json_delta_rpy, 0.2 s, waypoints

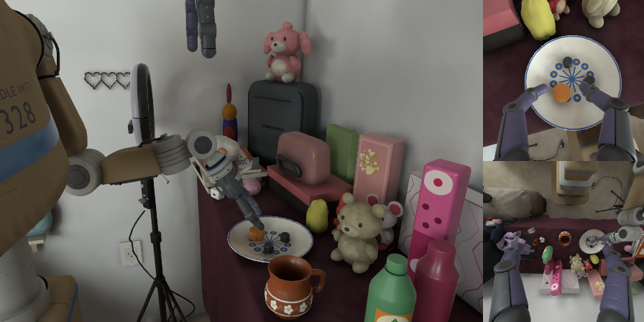R 336 -85 482, 0 0 -100, 0 100 0, 126, tips 0 -74 146, 0 74 147. L 502 175 64, 55 -12 -82, -22 -98 0, 51, tips 0 34 146, 0 -33 147. Camera 267 -577 496, 23 91 -34, 97 -25 0

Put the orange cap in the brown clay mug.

{"right": {"position": {"x": -0.1, "y": 0.1, "z": 0.0}, "rotation": {"roll": 0.0, "pitch": -0.1, "yaw": 0.0}}, "left": {"position": {"x": -4.0, "y": 4.7, "z": -14.5}, "thumb": {"thumb_x": 0.0, "thumb_y": -0.1, "thumb_z": 0.5}, "index": {"index_x": 0.0, "index_y": -0.6, "index_z": 0.1}}}
